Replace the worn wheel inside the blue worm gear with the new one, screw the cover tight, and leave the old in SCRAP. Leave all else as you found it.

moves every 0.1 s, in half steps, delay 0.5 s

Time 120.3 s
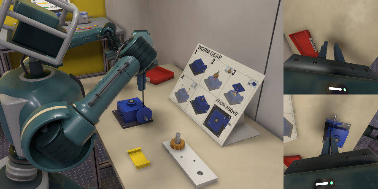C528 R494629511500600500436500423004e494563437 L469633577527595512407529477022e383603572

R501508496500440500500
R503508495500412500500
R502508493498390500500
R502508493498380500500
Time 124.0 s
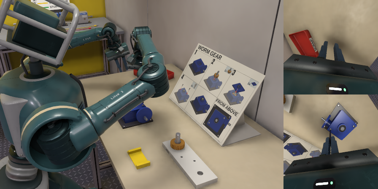C528 R495624511500600500404500527004e505583438 L469633577527595512407529477022e383603572

R559502390511584495500 L502506396514592521500e547492507
R559502392515582494500 L502506396509590520500e555490505
R557502392517582494500 L502508396507590521500
R557502392517580496500 L502506396507592519500
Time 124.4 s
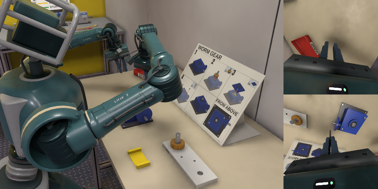C528 R504620494507600504426502567004e512578423 L469634571525596511403526496017e383603572

R558502394518580497500 L503506398504592517500
R558502394520580499500 L503508400502590516500
R556502395522580498500 L503512406500590515500
R558502394524580498500e466522391 L499526432498592515500e553504489
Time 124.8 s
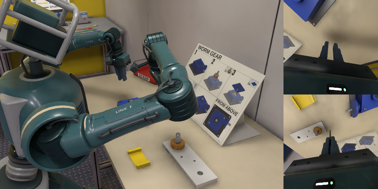C528 R517620471515599507478496598004e518577397 L470635549516598507420509560017e393601574

R558500394524578498500e458522399 L497538464497586513500
R558500394527578499500 L498530486496556507500
R556500395529578501500 L501512496
R557500392532578502500
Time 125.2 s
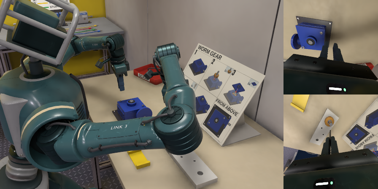C528 R527621451521597510530484594004e517580372 L470636530508600504467499594017e409600573

R557500392532576502500
R558502394533574502500
R555502401532570502500
R535500435521546501500
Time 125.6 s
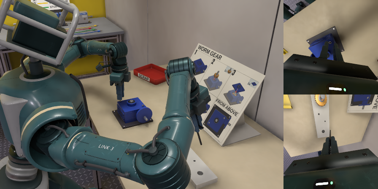C528 R541621425530594514579467551004e508586349 L470643520500600500525500597017e417602572

R511500479506516500500
hold
hold
L500500500
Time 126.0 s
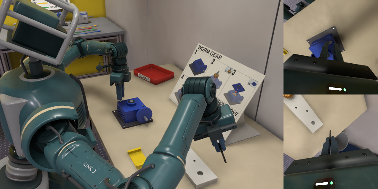C528 R553621402538591517593463492004e496595334 L470643520500600500525500597017e417602572

hold
L500504500
L498512499
L498520499
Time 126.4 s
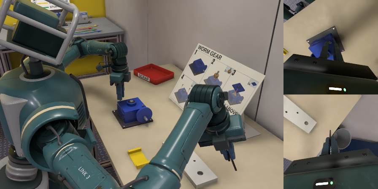C528 R556621397540590518591465477004e492597330 L470643520500600500525500597017e417602572

L498522499
L497516497
L500508498
L500502500500500502483
hold
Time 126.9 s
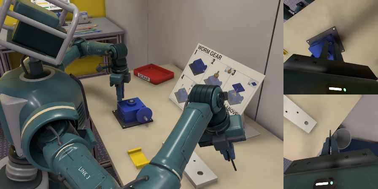C528 R555621397539590518591465478004e492597330 L470644520500600500525500597017e417603572

hold
hold
L500500500500474498500
L500500500501426498500
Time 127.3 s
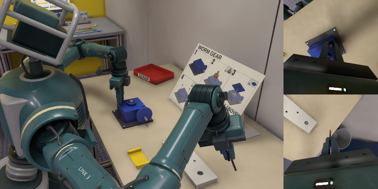C528 R555621397539590518591465478004e492597330 L470647520500600500525500597017e417604572

L500500500502392500500
L500500502502380500500e498492499
L500500502500380500500
L500500502500378500500
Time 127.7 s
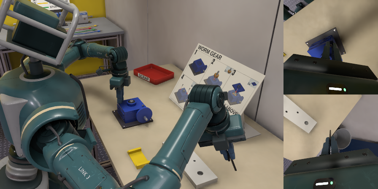C528 R555621397539590518591465478004e492597330 L469647519500600500523500597009e417604572

L500500502502378500500
L500500502502378500500e498492500
L500500502502378500500
L500500502502378500500
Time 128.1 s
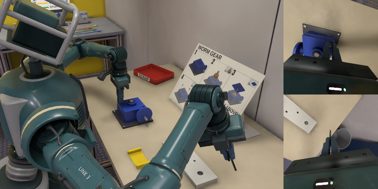C528 R555621397539590518591465478004e492597330 L469647519500600500448500586009e417604572

L500498502502378500500
L500498502502378500500e498490500
L500498502502376500500
L500498502502376500500
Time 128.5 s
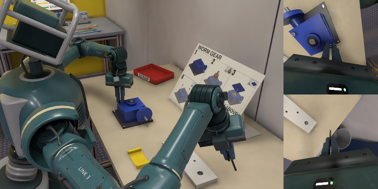C528 R555621397539590518591465478004e492597330 L469647519500600500401500513009e416603572

L500498502502380500500
L500498502502380500500e498492500
L500498502502378500500
L500498502502378500500
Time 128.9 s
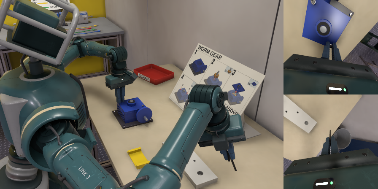C528 R555621397539590518591465478004e492597330 L469647519500600500428500430009e416602572

L500498502502378500500
L500498502502380500500e498492500
L500498502502378500500
L500498502502378501500
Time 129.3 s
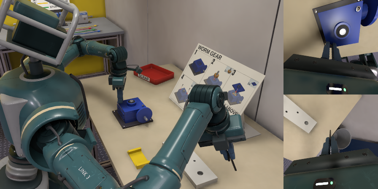C528 R555621397539590518591465478004e492597330 L469647519500600499509499400009e416601572

L500498502502380501500e502492500
L500498502502380500500
L500498502502404500500
L500498502502452500500
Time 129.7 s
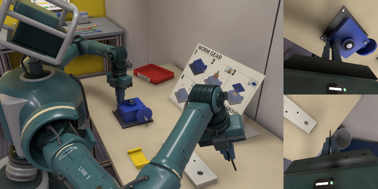C528 R555621397540590518591464478004e492597330 L469647519500600499584499445009e416600572

hold
hold
L500500502500550500510
L500500502500600500508e498496500
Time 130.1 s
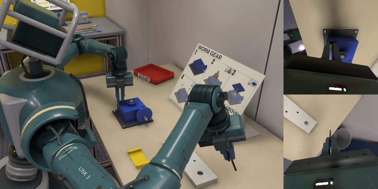C528 R555621397539590518591465478004e492597330 L469647519500600500596500529009e416599572

L500500500500622500500
L500500498500622500500
L500500498498624500500
L500500500498622500500
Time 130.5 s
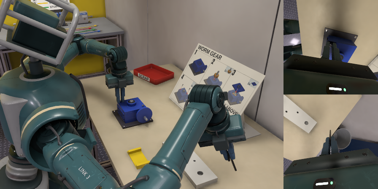C528 R555621397539590518591465478004e492597330 L469647519500600500593500537009e416599572

L500500500498622500500
L500500500500622500500e502502500
L500500500500622500500
L500500500498622500500
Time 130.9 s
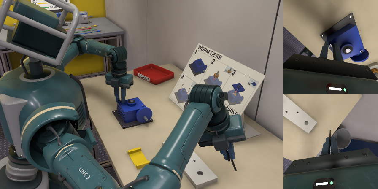C528 R555621397539590518591465478004e492597330 L470647520500600500593500462017e416599572

L500500500498620500500e500504500
L500500500500622500500
L500500500500622500500
L500500500498622500500
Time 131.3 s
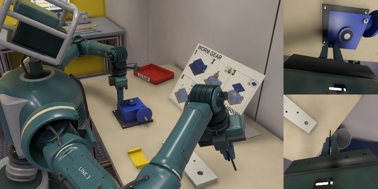C528 R555621397539590518591464478004e492597330 L470647520500600500517500402017e416601572

L500500500498622500500e498502500
L500500500498622500500
L500500500500622500500
L500500500500622500500
